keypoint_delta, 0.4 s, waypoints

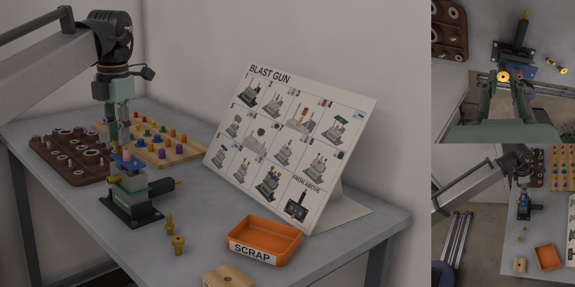R -207 358 931, 0 100 1, 79 0 -62, 24. Camera 522, 0 37 93, 100 -1 0

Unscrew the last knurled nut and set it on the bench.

R499500499516500462483500534
